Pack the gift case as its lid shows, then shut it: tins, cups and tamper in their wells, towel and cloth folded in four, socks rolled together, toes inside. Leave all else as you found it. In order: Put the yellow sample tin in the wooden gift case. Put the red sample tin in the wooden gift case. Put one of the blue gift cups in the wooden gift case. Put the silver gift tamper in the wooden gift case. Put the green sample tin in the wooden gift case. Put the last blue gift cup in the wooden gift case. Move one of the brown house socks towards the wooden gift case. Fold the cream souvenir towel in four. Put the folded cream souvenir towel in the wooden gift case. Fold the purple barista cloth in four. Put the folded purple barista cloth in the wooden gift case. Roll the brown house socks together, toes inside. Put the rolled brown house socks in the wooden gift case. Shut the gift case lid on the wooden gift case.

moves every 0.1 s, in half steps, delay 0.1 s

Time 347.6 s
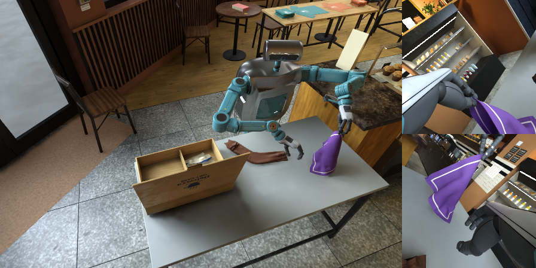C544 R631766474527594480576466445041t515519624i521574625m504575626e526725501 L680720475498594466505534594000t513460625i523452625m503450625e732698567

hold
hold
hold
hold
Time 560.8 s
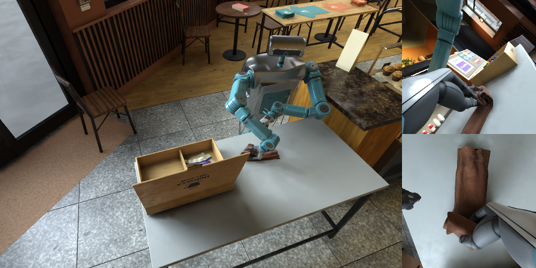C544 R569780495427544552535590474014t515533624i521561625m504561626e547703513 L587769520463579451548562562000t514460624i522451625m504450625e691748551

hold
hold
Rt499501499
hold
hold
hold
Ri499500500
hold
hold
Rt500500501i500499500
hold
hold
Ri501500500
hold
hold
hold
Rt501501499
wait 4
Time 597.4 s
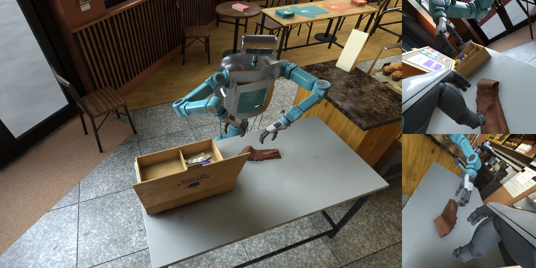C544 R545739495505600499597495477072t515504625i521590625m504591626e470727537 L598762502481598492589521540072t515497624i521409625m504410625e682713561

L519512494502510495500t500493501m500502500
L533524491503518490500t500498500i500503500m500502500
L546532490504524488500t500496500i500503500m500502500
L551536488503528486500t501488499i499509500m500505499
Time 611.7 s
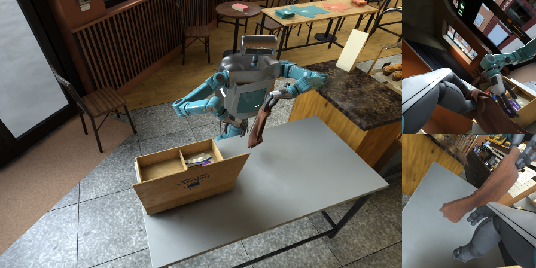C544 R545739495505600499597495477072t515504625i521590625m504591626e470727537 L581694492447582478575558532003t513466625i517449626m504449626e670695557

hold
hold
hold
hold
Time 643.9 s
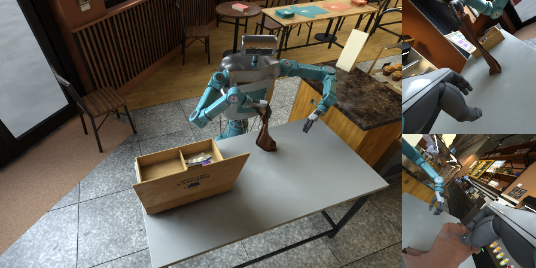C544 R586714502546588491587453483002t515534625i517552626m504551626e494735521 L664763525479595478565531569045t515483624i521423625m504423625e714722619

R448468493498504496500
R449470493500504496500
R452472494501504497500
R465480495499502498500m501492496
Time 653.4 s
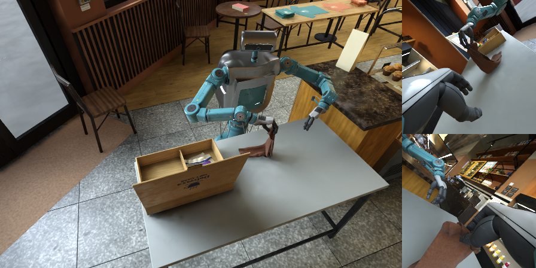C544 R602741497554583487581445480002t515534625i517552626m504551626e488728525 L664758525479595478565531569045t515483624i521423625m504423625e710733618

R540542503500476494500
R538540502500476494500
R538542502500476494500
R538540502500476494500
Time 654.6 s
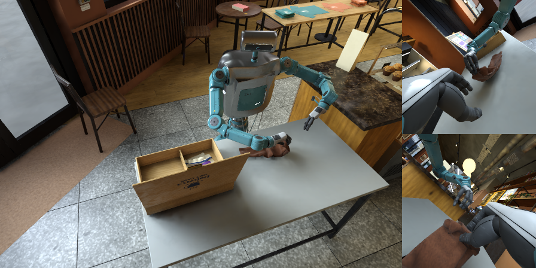C544 R626766500564575519572434520002t516535625i516553626m504551626e522748524 L664758525479595478565531569045t515483624i521423625m504423625e710733618

R516526507502490495500
R513524505502492495500
R511524506502492495500
R511524506502492495500
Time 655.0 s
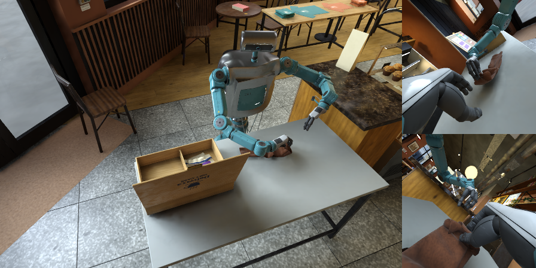C544 R630772501565571526567430526002t517535625i516553626m504551626e531750526 L664758525479595478565531569045t515483624i521423625m504423625e710733618

R511524506502492495500
R513524505502492495500
R513524505502492495500
R513522505502492495500
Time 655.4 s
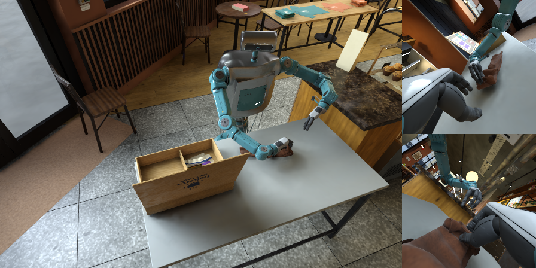C544 R633778503566568532561426529002t517535625i516553626m504551626e539751527 L664758525479595478565531569045t515483624i521423625m504423625e710733618

R511520506502492495500
R509514505502494495500
R505510502
hold
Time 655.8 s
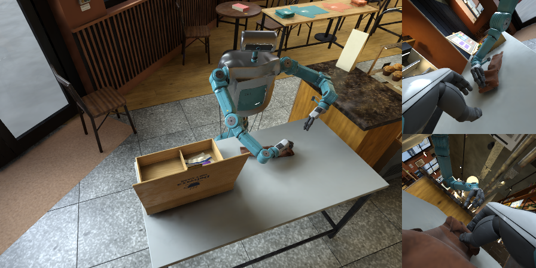C544 R635781504568564536557423530002t517535625i516553626m504551626e549748528 L664758525479595478565531569045t515483624i521423625m504423625e710733618

hold
R500500500500498500500
hold
hold
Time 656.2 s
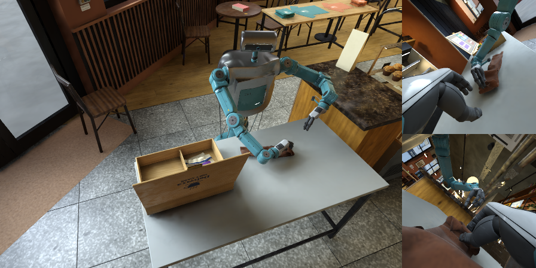C544 R635782504567564537556423531002t517535625i516553626m504551626e551747528 L664758525479595478565531569045t515483624i521423625m504423625e710733618

hold
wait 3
R497502499493500514500t500524491m500493496
R497502499487500525500t500515495i504490497m500500498
R497502499482502531500t499500498i504505499m500511499
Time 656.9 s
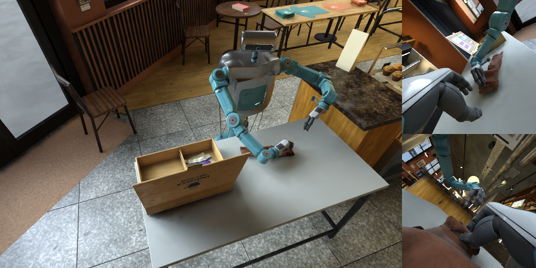C544 R635782504565568536559426533002t517535625i516553626m504551626e549747528 L664758525479595478565531569045t515483624i521423625m504423625e710733618

R497504499482502531500t498490499i503515499m500517500
R495504498482500531500t497488500i501518500m500516500e478476479
R495504498481500534500t498489500i501515499
R497504497481500534500t499495500i501505500m500504500
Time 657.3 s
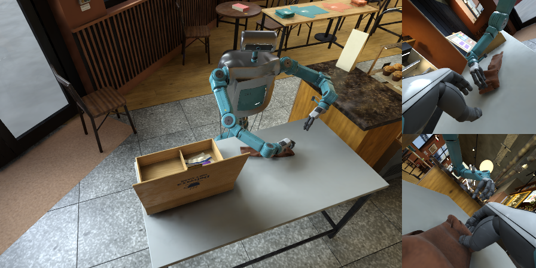C544 R634783504547584525574446540022t516528624i521565626m504566625e543745524 L664758525479595478565531569045t515483624i521423625m504423625e710733618

R497504497481500534500t500499500i500499500
R497504497481500534500i500498500m500499500
R497502497481500534500
R497500499483500533500
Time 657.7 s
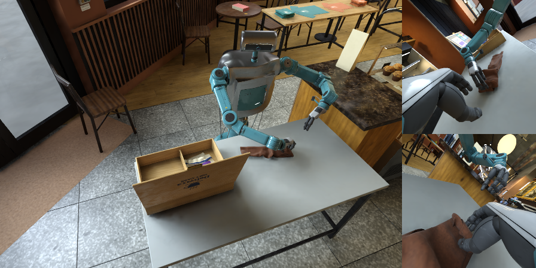C544 R632785503524596513585473546030t515525624i521570626m504570625e543738521 L664758525479595478565531569045t515483624i521423625m504423625e710733618

R500498500483500533500t500499500
R503496503483500533500
R506494504481500534500e541456500
R509494505481498534500
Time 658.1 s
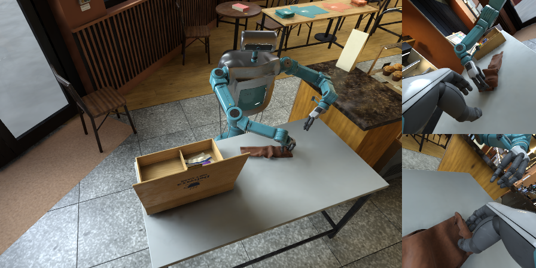C544 R631785502502600502588497548030t515524624i521569625m504569625e549730519 L664758525479595478565531569045t515483624i521423625m504423625e710733618

R508494503482498531500
R508494503482500531500t500501500
R506494504482500531500
R506496504489500520500
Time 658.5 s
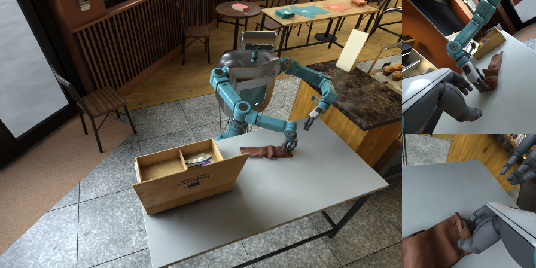C544 R631784502476596487584528546030t515524624i521569625m504569625e560722522 L664758525479595478565531569045t515483624i521423625m504423625e710733618

hold
hold
R499500498500500500500
R500500500
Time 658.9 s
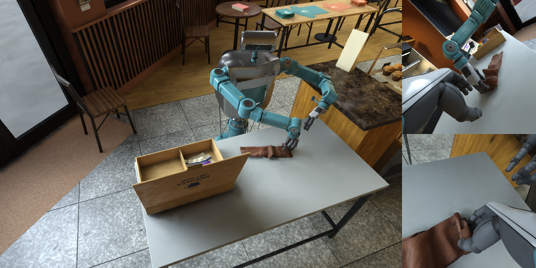C544 R632783503467593482581537544029t515525624i521569625m504569625e565720524 L664758525479595478565531569045t515483624i521423625m504423625e710733618

hold
Rt500503500i500498500m500497500
R503502501498500505500t500505500i500495500m500495500
R506502504495500509500m500495500
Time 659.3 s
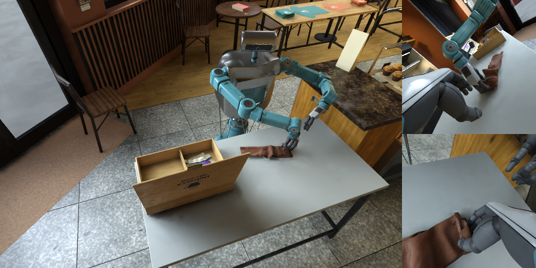C544 R632783503467593482581538544028t515525624i521569625m504568625e565720525 L664758525479595478565531569045t515483624i521423625m504423625e710733618

R506502504499500503500t500504500i500495500m500496500
R503502501505500491500t500503499i500498499m500499499
R500504500511500480500t501508498i500495499m500497499
R497504499516500472500t501512497i500493498m500496499
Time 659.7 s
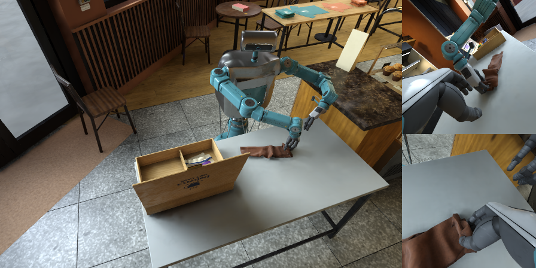C544 R633783503466592482581538544018t515530624i521563625m504563625e566720526 L664758525479595478565531569045t515483624i521423625m504423625e710733618

R494504496517500467500t501511497
R492504497519500466500i499495499m500497499e441526477
R492504497519500466500
R494504496519500466500t500500501i500499500m500499500
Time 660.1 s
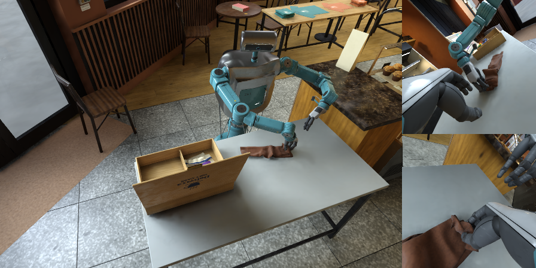C544 R633784503488599494587513548004t516540622i521558624m504560624e555726520 L664758525479595478565531569045t515483624i521423625m504423625e710733618

R494504496519500466500t500498501i501500500
R494504496516500470500t500498501i500501500
R495504498509500481500t500498501
R497502499504500494500t500498501i500501501m500500501
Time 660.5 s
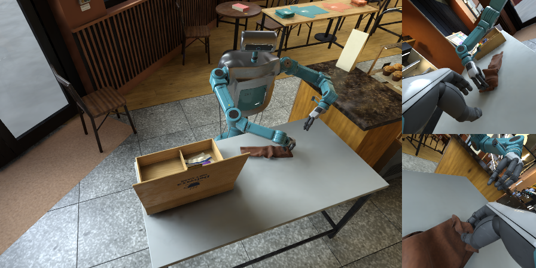C544 R632785503510599505587489548005t515538623i521558624m504559624e546734520 L664758525479595478565531569045t515483624i521423625m504423625e710733618

Rt500498501
hold
Rm500499500
Ri500499500
R500500500499500503500t500498500i500501500m500501500
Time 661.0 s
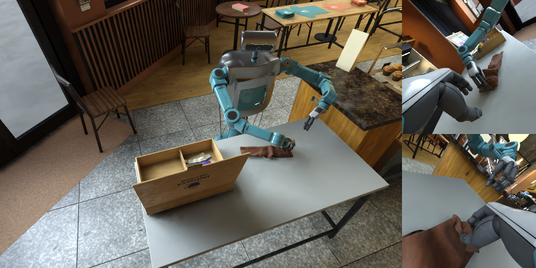C544 R632785503515598508586483547009t515535624i521560625m504559625e545735520 L664758525479595478565531569045t515483624i521423625m504423625e710733618

R497498499495500509500t500493500i500506500m500507500
R497498497494500511500t500488500i500511500m500512500
R497498497495500509500t500488500i500511500m500512500
R495498498495500509500
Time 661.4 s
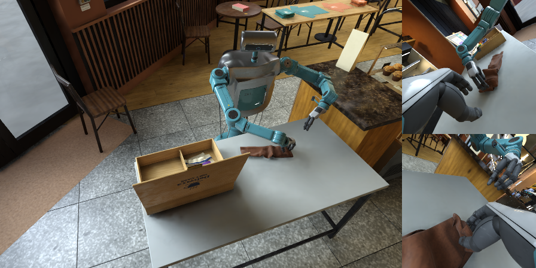C544 R631785502510599505587489548025t515527624i521567625m504567625e546733519 L664758525479595478565531569045t515483624i521423625m504423625e710733618

R495498498495500509500
R495498498495500509500
R497496497497500508500
R497494499495500509500
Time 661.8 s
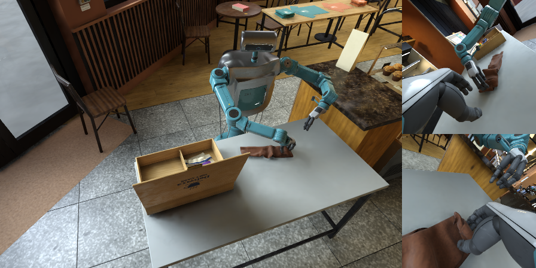C544 R630784502503600502588496548036t515521624i521572625m504572625e546731519 L664758525479595478565531569045t515483624i521423625m504423625e710733618

R497494499494500511500
R500494500493500514500
R504492500490500517500
R506490504489500522500
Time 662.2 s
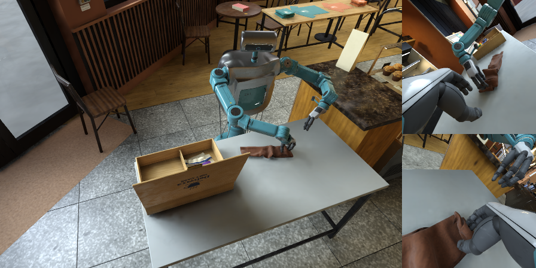C544 R630783501494600497588506548036t515521624i521572625m504573625e548728519 L664758525479595478565531569045t515483624i521423625m504423625e710733618

R506488504488500524500
R506492504487500525500
R505492502486500523500
R505494502490500517500
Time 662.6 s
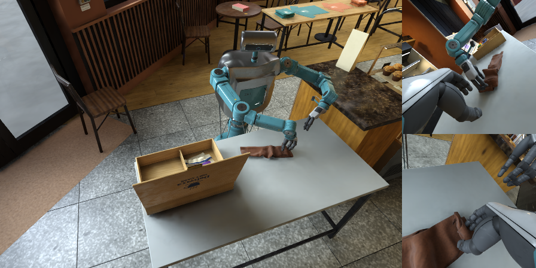C544 R630781502477597488585526546036t515521624i521572625m504573625e556722520 L664758525479595478565531569045t515483624i521423625m504423625e710733618

R503498501495500509500
hold
hold
R500500500498500501500t500501500
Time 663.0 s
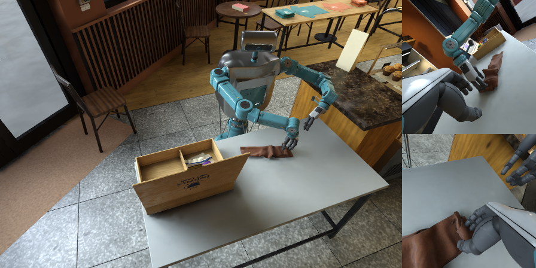C544 R630780502471594484583533545036t515521624i521572625m504573625e560720522 L664758525479595478565531569045t515483624i521423625m504423625e710733618

R505498502496500510500t500505500i500496500m500495500
R509496505491500519500
R511498506489500520500t500504500i500496500m500495500
R509500507490500517500t500504500i500496500m500495500
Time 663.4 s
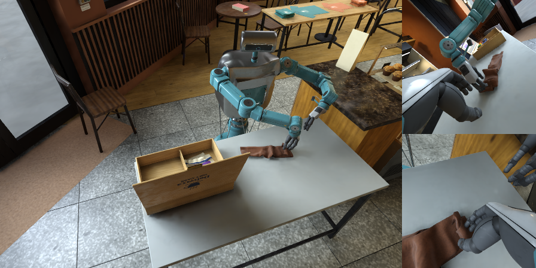C544 R631780502463591480580542543028t515526624i521569625m504568625e565719524 L664758525479595478565531569045t515483624i521423625m504423625e710733618

R509500505i500496500m500495500
R505500502501500497500t500503500i500495500m500495500
R500504500508500484500t500503500i500495500m500495500e471502477
R497506499515500474500t500504500i500495500m500495500
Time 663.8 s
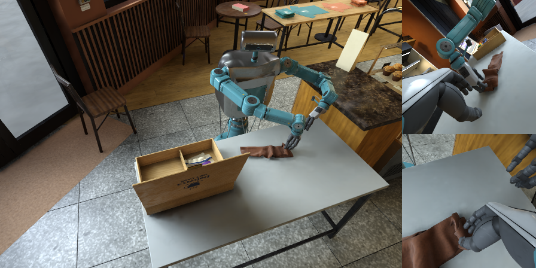C544 R633780503460589478578545543019t515529624i521563625m504562625e570718528 L664758525479595478565531569045t515483624i521423625m504423625e710733618

R495504498518500469500i500495500m500495500
R494504496519500466500t500504500i500495500m500495500
R491504495519500466500t500504500i500495500m500495500
R492502497519500466500t500504500i500495500m500495500
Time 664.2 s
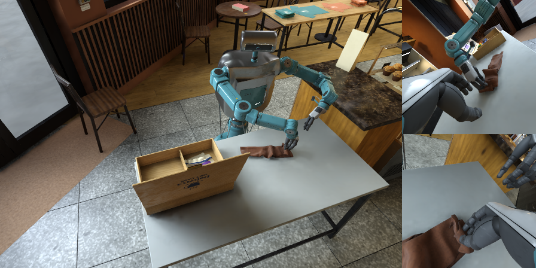C544 R632781503482598490586520547008t515533624i521557625m504556625e559721521 L664758525479595478565531569045t515483624i521423625m504423625e710733618

R494502496515500474500t500504500i500495500m500495500
R494502496510500483500t500504500i500494500m500494500
R497502499504500490500t500504500i500494499m500494500
Rt500505500i500494498
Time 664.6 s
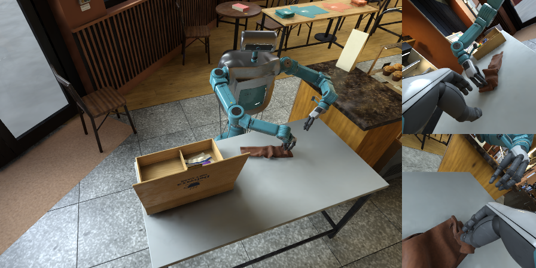C544 R632782502499600500588501548000t515537625i521552626m504550626e549728519 L664758525479595478565531569045t515483624i521423625m504423625e710733618

R500500500t500506499
Rt500505499i499496499m501498499
Rt501511496i498492497m501496498
Rt501517494i498488496m501495497
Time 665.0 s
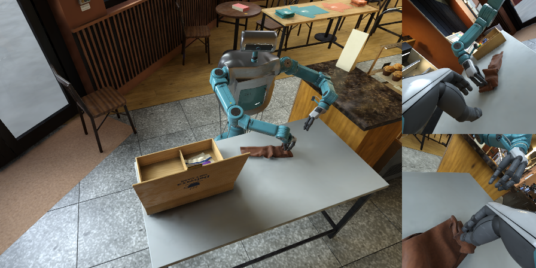C544 R632782502500600500588500548000t515537625i522552626m504547626e549728519 L664758525479595478565531569045t515483624i521423625m504423625e710733618

Rt502519493i499487495m500494497
Ri499487495
hold
hold
hold
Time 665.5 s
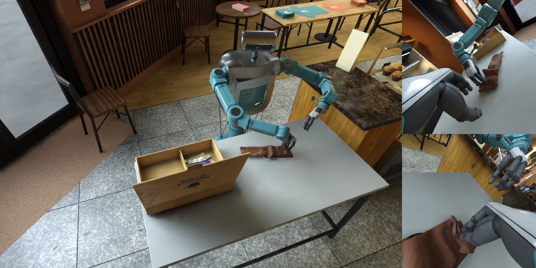C544 R632782502500600500588500548000t515538625i522550626m504543624e549728519 L664758525479595478565531569045t515483624i521423625m504423625e710733618

hold
R495498498507500491500
R489496494511500480500
R485498491515500472500
R486500493516500472500
